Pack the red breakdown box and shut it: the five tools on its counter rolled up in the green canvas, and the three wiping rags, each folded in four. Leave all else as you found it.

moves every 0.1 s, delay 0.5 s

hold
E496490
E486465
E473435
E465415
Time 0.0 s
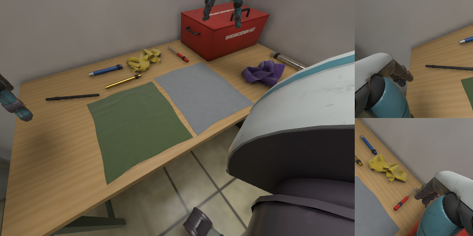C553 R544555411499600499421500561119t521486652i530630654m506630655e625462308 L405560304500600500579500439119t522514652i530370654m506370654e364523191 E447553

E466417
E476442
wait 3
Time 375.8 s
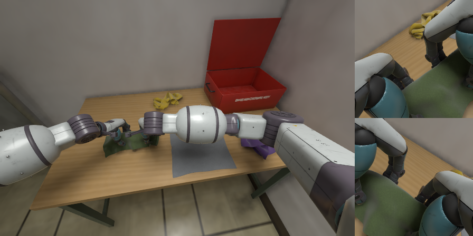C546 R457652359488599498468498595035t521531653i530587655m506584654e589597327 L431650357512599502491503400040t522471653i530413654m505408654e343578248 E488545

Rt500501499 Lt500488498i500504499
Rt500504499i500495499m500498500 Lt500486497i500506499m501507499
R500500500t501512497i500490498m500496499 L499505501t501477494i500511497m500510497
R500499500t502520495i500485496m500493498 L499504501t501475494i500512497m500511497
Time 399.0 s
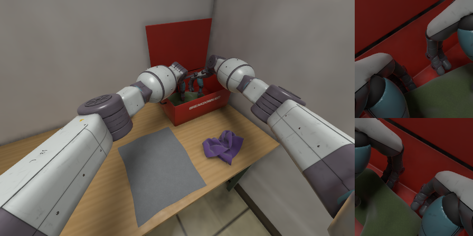C546 R531645455492599485442508581059t521518653i530598655m505599655e583579335 L508644444516599499524495403059t521482653i530402654m506402655e449575319 E488545

R504472493503500503500 L505473493503500501500
R505473493503500502500 L504474493502500501500e487488501
R503479495502500502500 L504479495502500500500e491488501
R502489497 L500488498e495493501
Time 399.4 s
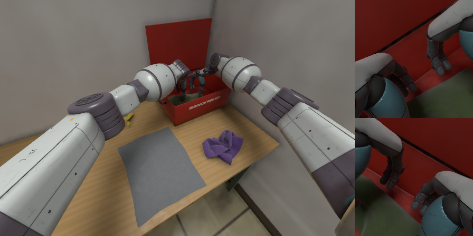C546 R532639453490599489442503581061t521517653i530599655m505599655e591580333 L509638443515599504525500403061t521483653i530401654m506401655e442573319 E488545

hold
hold
hold
hold
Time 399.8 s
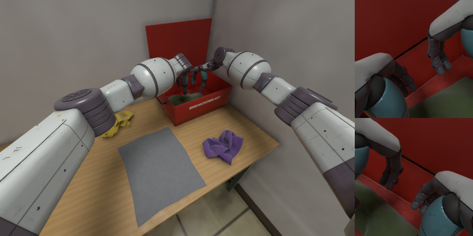C546 R534628450487599493442498582061t521517653i530599655m505599655e601577330 L511627440514599508525504403061t521483653i530401654m506401655e436569320 E488545

hold
R500499500 L501499499
R500499500
hold
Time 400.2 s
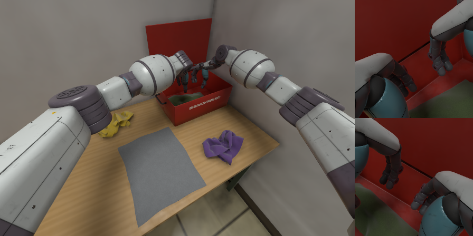C546 R534625449486599493442497582061t521517653i530599655m505599655e603577329 L511624439514599509526505403061t521483653i530401654m506401655e435568320 E488545

hold
hold
R500496500 L500496500e502504498
R500487501e493502498 L500487500e507510495
